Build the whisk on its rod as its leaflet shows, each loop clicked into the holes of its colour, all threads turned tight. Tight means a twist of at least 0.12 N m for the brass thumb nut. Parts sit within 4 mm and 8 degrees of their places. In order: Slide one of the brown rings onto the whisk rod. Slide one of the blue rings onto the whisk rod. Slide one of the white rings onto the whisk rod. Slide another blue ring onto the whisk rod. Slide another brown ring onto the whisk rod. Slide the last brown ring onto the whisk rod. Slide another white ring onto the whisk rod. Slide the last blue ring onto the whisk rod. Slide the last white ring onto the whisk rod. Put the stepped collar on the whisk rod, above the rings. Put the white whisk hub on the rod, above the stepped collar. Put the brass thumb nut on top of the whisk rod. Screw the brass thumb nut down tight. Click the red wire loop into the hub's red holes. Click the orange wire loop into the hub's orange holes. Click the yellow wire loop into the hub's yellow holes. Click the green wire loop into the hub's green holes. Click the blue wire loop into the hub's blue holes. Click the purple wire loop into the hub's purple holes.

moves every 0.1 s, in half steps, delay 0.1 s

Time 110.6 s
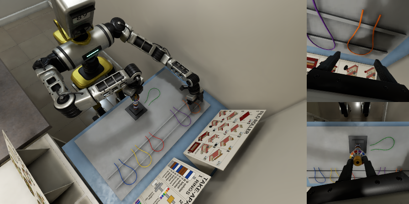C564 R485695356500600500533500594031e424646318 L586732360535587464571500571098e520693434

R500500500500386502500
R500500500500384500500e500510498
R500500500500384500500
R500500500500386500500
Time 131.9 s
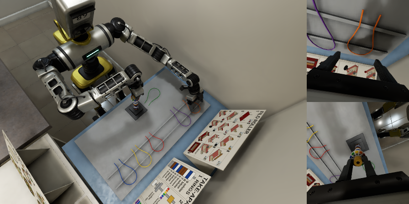C564 R485696356500600500438500578031e425652317 L586732360535587464571500571098e520693433

hold
R500500500
hold
hold
R500500500500500500484
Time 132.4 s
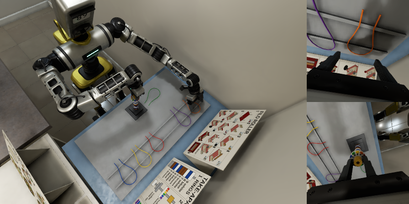C564 R485696356500600500436500577031e425650317 L586732360535587464571500571098e520693433

hold
hold
hold
R500500500500500500493
R500500500500500500504
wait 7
R500500500500542500500
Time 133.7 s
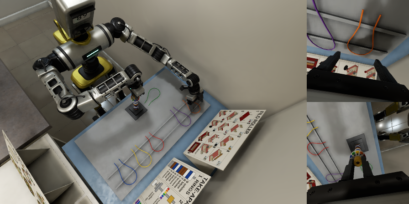C564 R485696356500600500436500577021e425650317 L586732360535587464571500571098e520693433

R500500500500582500500
R500500500500596500500
R500500500500488500500
hold
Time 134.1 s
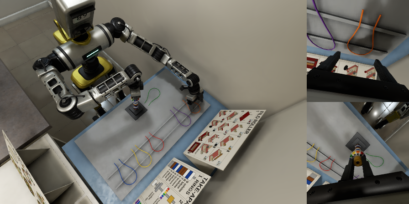C564 R485696356500600500466500594022e425651317 L586732360535587464571500571098e520693433

hold
hold
hold
R500500500500520500500
R500500500500538500500e496490499
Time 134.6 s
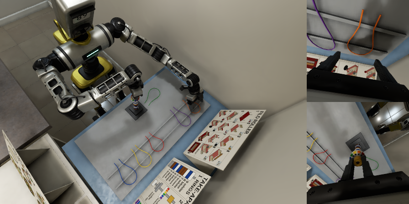C564 R485696356500600500460500592022e425651317 L586732360535587464571500571098e520693433

R500500500500528500500
R500500500500510500500
hold
hold
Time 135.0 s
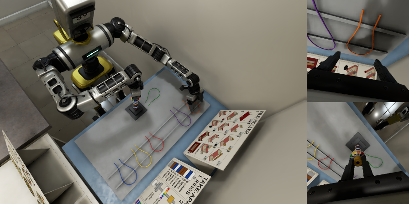C564 R485696356500600500475500597022e424650317 L586732360535587464571500571098e520693433

R500500500500522500500
R500500500500540500500
R500500500500528500500
hold
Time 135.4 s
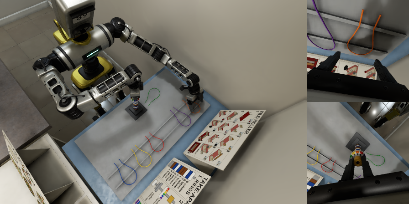C564 R485696356500600500493500600021e424649317 L586732360535587464571500571098e520693433

hold
R500500500500522500500
R500500500500540500500
R500500500500528500500
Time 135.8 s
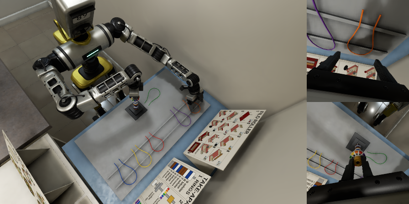C564 R485696356500600500505500600021e424649317 L586732360535587464571500571098e520693433

hold
R500500500500504500500
hold
hold
